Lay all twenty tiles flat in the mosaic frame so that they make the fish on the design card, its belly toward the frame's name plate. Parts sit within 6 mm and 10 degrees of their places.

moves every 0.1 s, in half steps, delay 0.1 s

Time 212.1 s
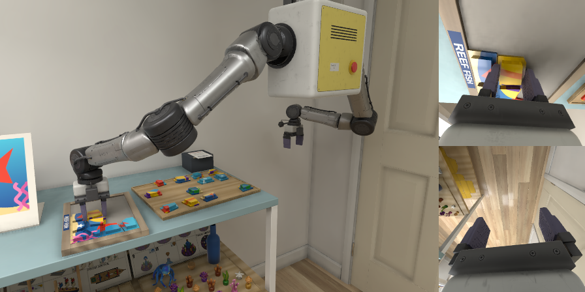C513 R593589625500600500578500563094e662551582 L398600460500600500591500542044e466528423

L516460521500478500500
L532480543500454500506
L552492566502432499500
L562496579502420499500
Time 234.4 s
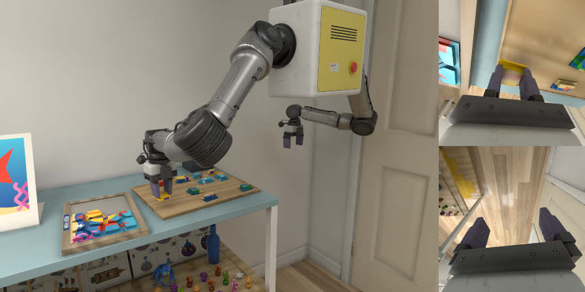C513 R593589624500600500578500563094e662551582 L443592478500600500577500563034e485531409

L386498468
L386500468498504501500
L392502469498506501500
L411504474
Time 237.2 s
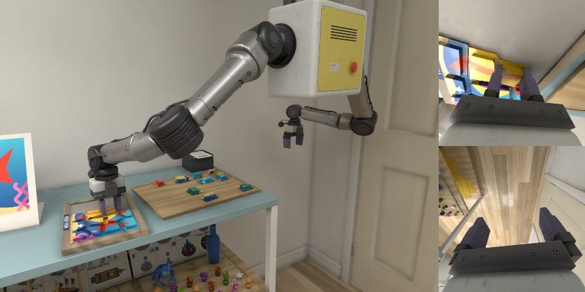C513 R593589625500600500578500563094e662551582 L407600467500600500581500558034e469529420

hold
hold
hold
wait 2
L500476500
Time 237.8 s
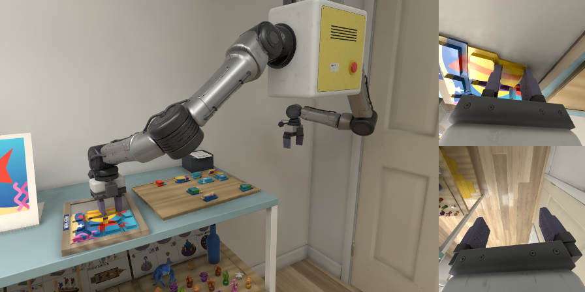C513 R593589625500600500578500563094e662551582 L408601466500600500581500558038e470529420

L504454502500498500500
L530460510500482500500e516494478
L561480522500464500500
L595496534500446500500
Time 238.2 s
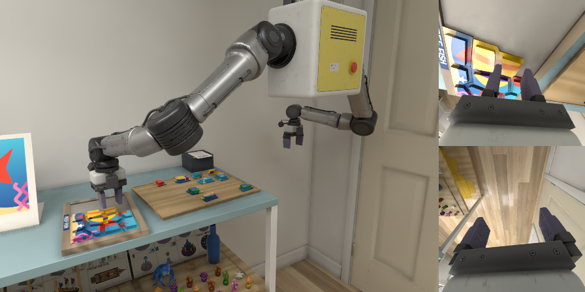C513 R592589624500600500578500563094e662551582 L410594467500600500578500563038e471526416

L612500539500434500500
L618500541500430500500
L618500541502430499500
L620502543502430499500
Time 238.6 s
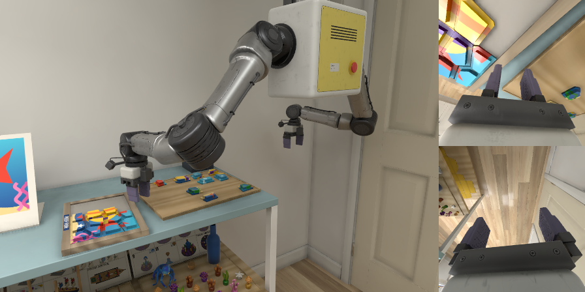C513 R593589624500600500578500563094e662551582 L432593475499600500543501590038e484535413

L620502543499430498500
L617502542499430498500e601566532
L617502542502430499500
L620502543502430499500
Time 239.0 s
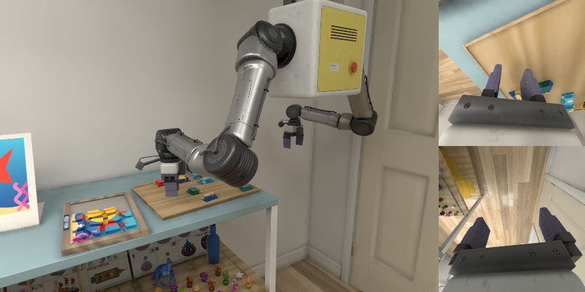C513 R593589624500600500578500563094e662551582 L457593485500600500492500600038e504548417

L614502539500434500500
L592504533500446500500
L565506524500460500500
L531510512499478498500
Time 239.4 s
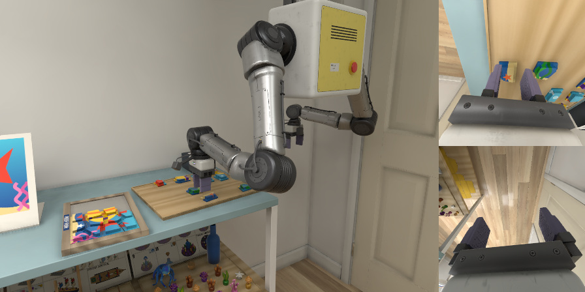C513 R593589625500600500578500563094e662551582 L481593493500600500447500585038e528558427

L511516504
L500516500
L500510500
L500506500
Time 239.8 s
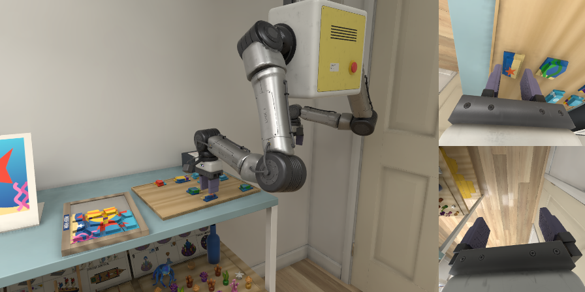C513 R593589625500600500578500563094e662551582 L485596495500600500438500579038e534559430

hold
hold
hold
L500512500
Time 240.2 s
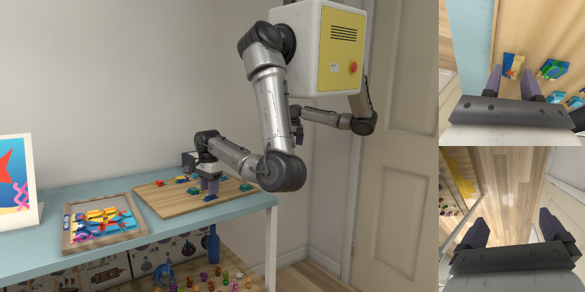C513 R593589625500600500578500563094e662551582 L485597495500600500439500579038e534559430

L499524498
L502524499
L502518499
hold
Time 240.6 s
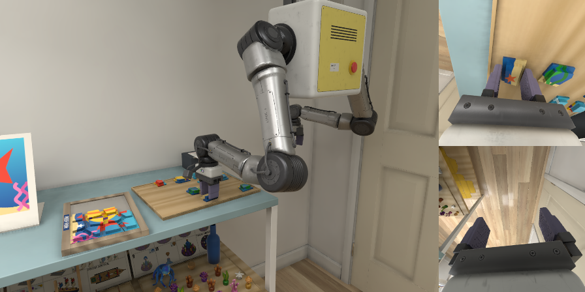C513 R593589624500600500578500563094e662551582 L485601495500600500439500579038e534559430

hold
L500500500501500502483
hold
L500500500500500500500
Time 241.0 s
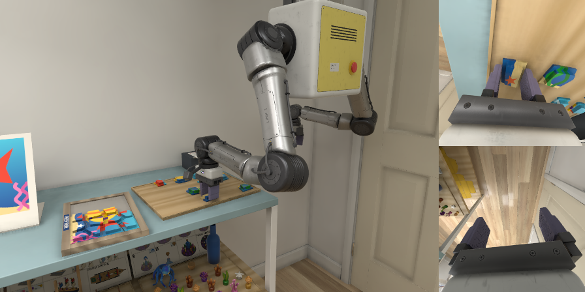C513 R593589625500600500578500563094e662551582 L485602495500600500439500579038e535559430

hold
hold
hold
hold
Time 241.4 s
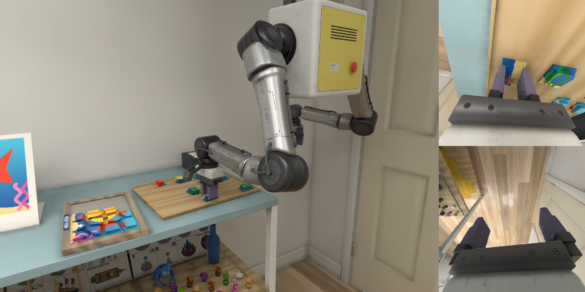C513 R593589625500600500578500563094e662551582 L485602495500600500439500579024e535559430

hold
L500476500e491498494
L494454499500498500500
L470454493500490500500
L440468487500478500500
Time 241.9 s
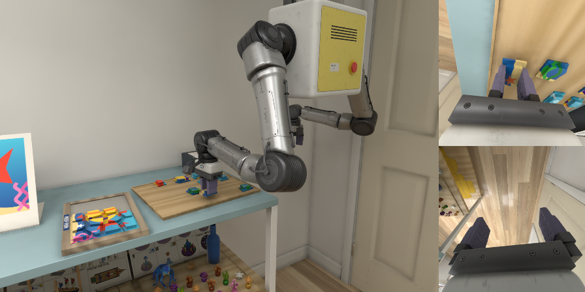C513 R593589624500600500578500563094e662551582 L484595495500600500438500578024e533558429

L408482481500466500500
L386490475500458500500
L380496473500456500500e436514538
L380498473498456501500e430510537
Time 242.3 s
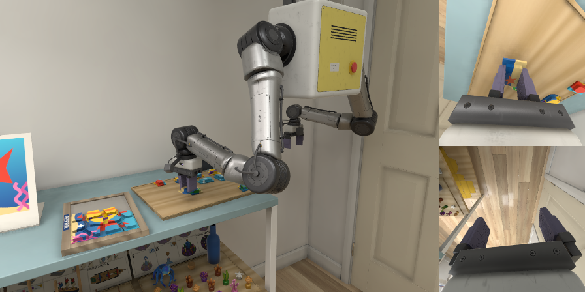C513 R593589625500600500578500563094e662551582 L464592490500600501419500559024e525562435

L378500471498456501500e427508540
L377500472498454501500e424504542
L378500474498454501500e421498542
L378498474500456503500e418492541
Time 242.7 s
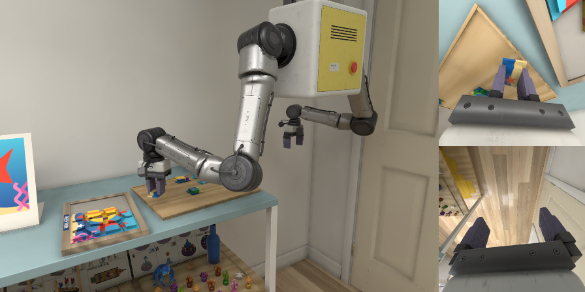C513 R593589624500600500578500563094e662551581 L438592483501600500404501529024e509563444

L380500473500456503500e416486541
L378500471498454501500e412478539
L377498472498454501500
L377498472500456503500
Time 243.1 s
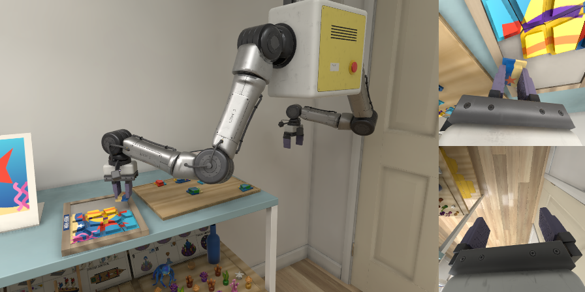C513 R593589625500600500578500563094e662551581 L412592477501600500400501495024e491560452

L377500472500456503500
L382502473498456501500
L403502478498464501500
L431504484498476501500
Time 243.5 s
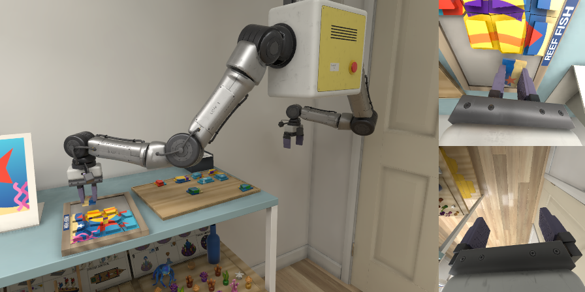C513 R593589625500600500578500563094e662551581 L386592471501600501407501463024e470550461

L466512491497488502500
L489518496
L500518500
L500512500500500500500
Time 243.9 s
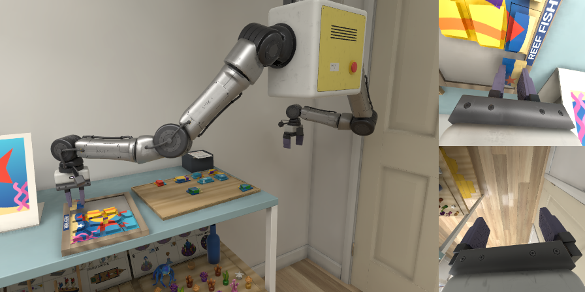C513 R593589625500600500578500563094e662551581 L380595470500600500410500456024e461543464

hold
hold
hold
hold
L500502500
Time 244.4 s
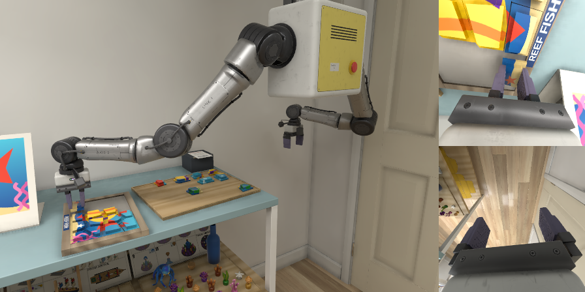C513 R593589625500600500578500563094e662551582 L380596470500600500410500456024e461543464

L500506500
L500510500
L500512500
L500512500
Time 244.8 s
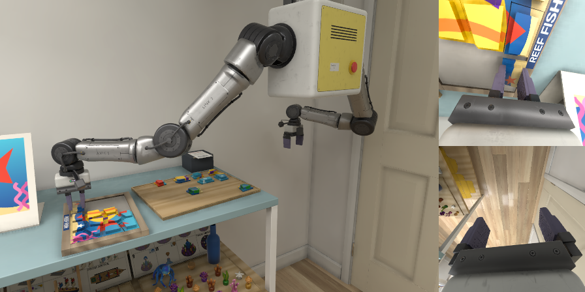C513 R593589625500600500578500563094e662551582 L380598470500600500410500456024e461543465

L500510500
L502508499
L499508496
L498508494
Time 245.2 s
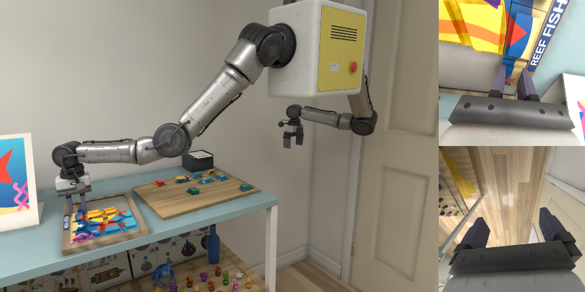C513 R593589625500600500578500563094e662551582 L380600470500600500410500456024e461543465

hold
L499500498
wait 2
L500500500500500500510
L500500500500500500504
hold
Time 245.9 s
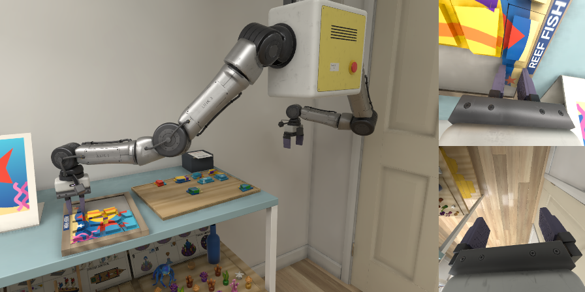C513 R593589625500600500578500563094e662551581 L380600469500600500410500456024e460543465

hold
hold
hold
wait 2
L502476499
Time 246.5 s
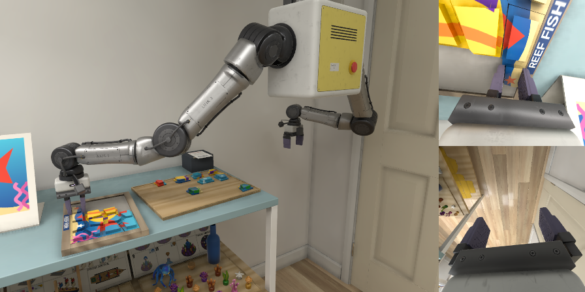C513 R593589625500600500578500563094e662551582 L380600469500600500410500456028e460543465

L505456504500502500500
L526462525500514500500
L551480552500528500527e546540495
L578494577500540500500e562550496
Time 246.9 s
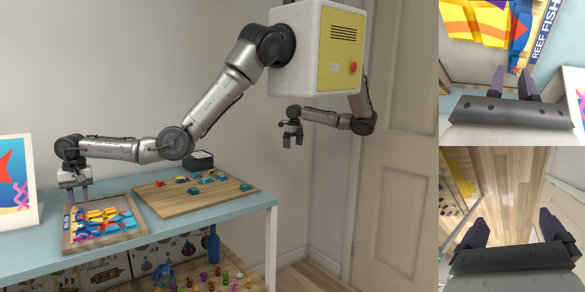C513 R592589624500600500578500563094e662551582 L382594471500600500408500460028e463545464

L593500590500548500500e568552501
L598502597502552499500e568546507
L599502598500554497500e560538507
L600500597500554497500e556530508
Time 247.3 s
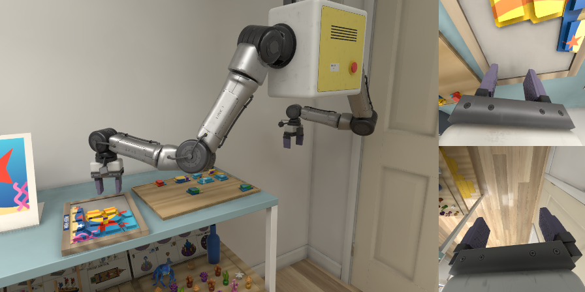C513 R593589625500600500578500563094e662551582 L402593491499600500400499497054e477556464

L600502597502554499500e550526510
L599502598502554499500e544522512
L600502600500554500500e538518517
L599500598500554500500e533514520
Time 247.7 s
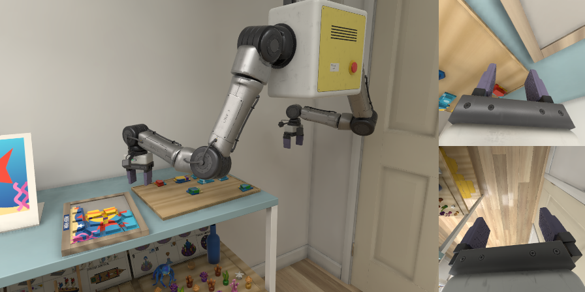C513 R593589624500600500578500563094e662551582 L423593512499600500407500536055e488562466

L599502598500552497500e528512524
L600502597500552497500e523510528
L596502595502552499500
L579504578502544499500
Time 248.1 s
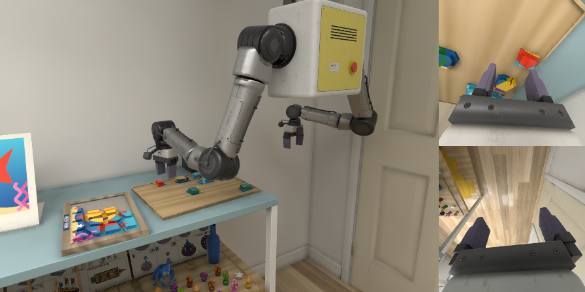C513 R593589624500600500578500563094e662551582 L444593533500600500427500568055e494564471

L555506556500530500500
L529510528500516500500
L510516510
L502516499
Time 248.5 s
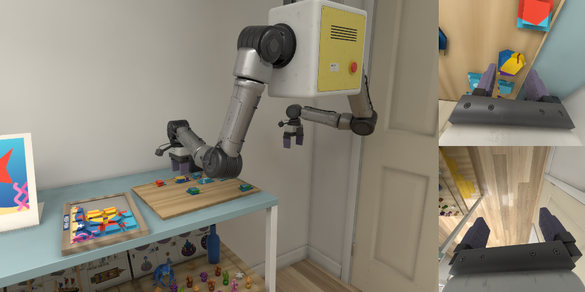C513 R593589625500600500578500563094e662551582 L454594544499600500441500581055e497565476

L500510500
L500506500
hold
hold
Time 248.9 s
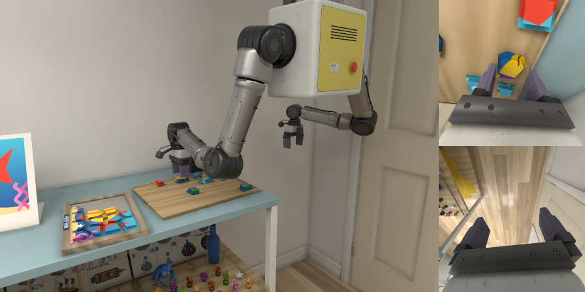C513 R593589625500600500578500563094e662551582 L454597544500600500442500581055e497566476

hold
L500512500
L500524500
L500524500
L500518500
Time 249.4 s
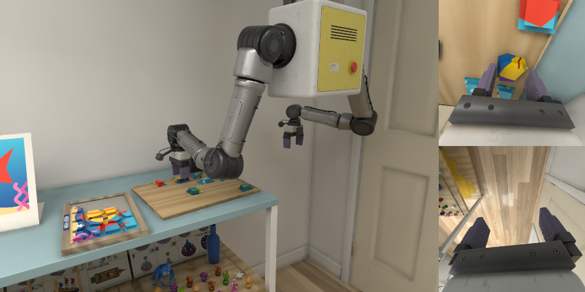C513 R593589625500600500578500563094e662551582 L454599544500600500442500581055e498566476

hold
hold
L500500503500500500483
hold
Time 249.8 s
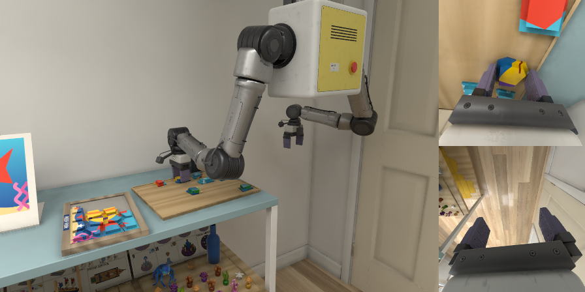C513 R593589624500600500578500563094e662551582 L454602543500600500442500581055e498566476

hold
hold
hold
hold
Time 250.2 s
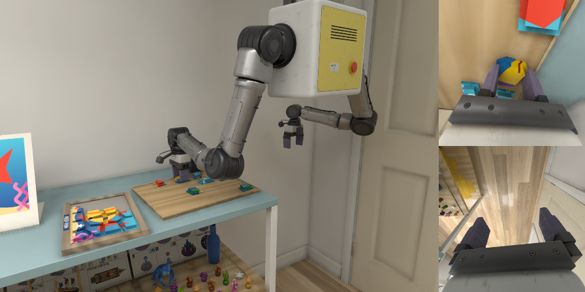C513 R593589625500600500578500563094e662551582 L454602544500600500442500581045e498566476

hold
hold
L500476500
L496454495500502500500
L478454477500516500500
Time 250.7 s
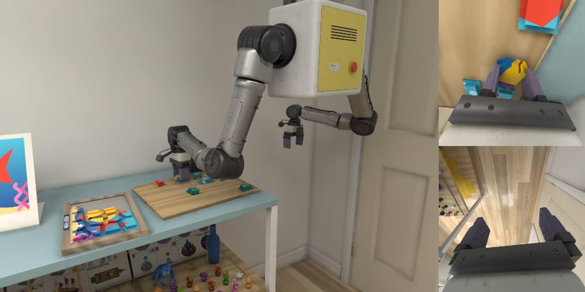C513 R593589624500600500578500563094e662551582 L454598544500600500442500581043e498566476

L456468455500532500500
L436482431500546500500e438474434
L422490419499558498500e429464418
L414496412499564498500
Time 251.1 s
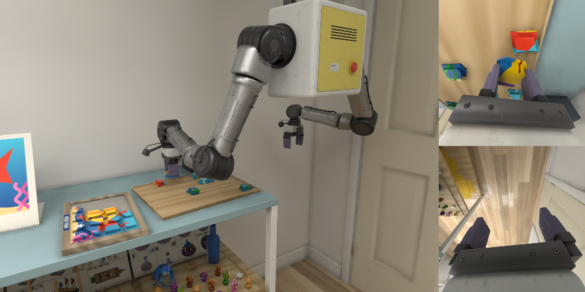C513 R593589625500600500578500563094e662551582 L446592535500600500460500592043e490563467

L414498412500564500500
L416500411500562500500
L417500412500562500500
L417498412500564500500
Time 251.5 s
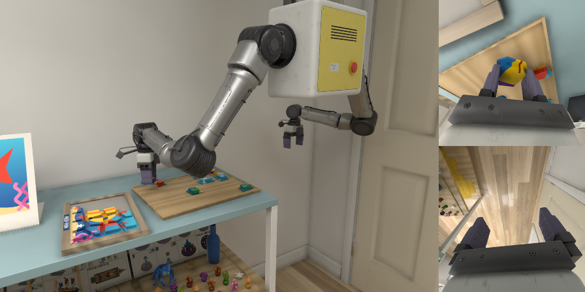C513 R593589624500600500578500563094e662551582 L426592513500600500513500599043e476552450

L415498414500564500500
L414498412500564500500
L416500411500564500500
L416500411501564502500
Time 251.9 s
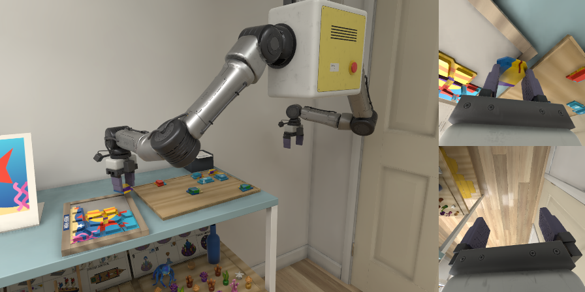C513 R593589625500600500578500563094e662551582 L407592494501600500557500582043e466540438

L419500416501562502500
L434502432498550501500
L454506452498536501500
L478512477500520500500
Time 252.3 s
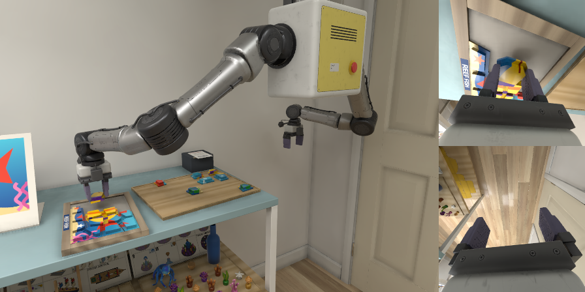C513 R593589624500600500578500563094e662551582 L392593477500600500585500553043e460530434

L494516492
L500516500
L501510502
L500504500
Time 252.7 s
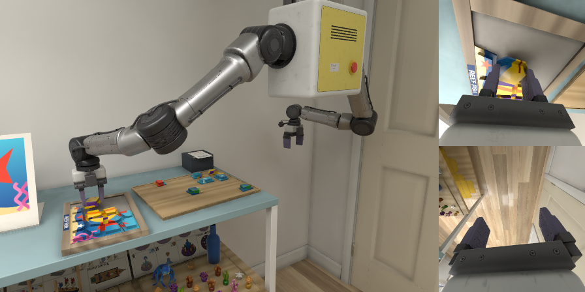C513 R593589625500600500578500563094e662551582 L390595475500600500588500548043e459530435

hold
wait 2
L498502501
L498508501
L501510502
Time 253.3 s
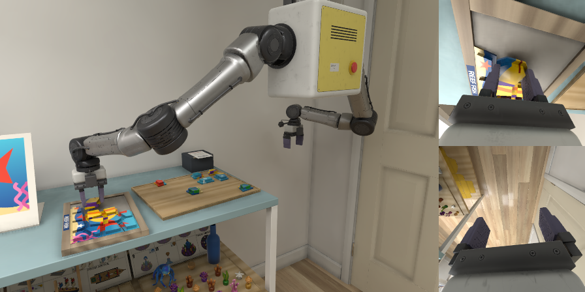C513 R593589624500600500578500563094e662551582 L390596475500600500588500548043e459530436

L501510502
L500510500
L499510498
L499510498
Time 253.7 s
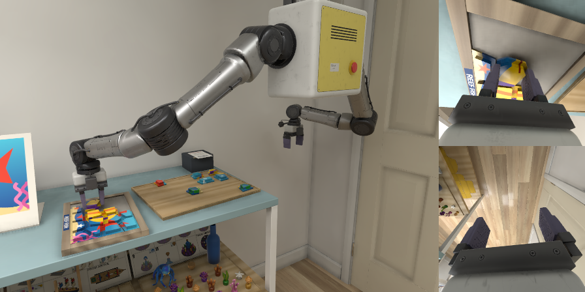C513 R593589624500600500578500563094e662551582 L390598476500600500588500548043e459531437

L500508497
L499506496
L498504497
L499502498
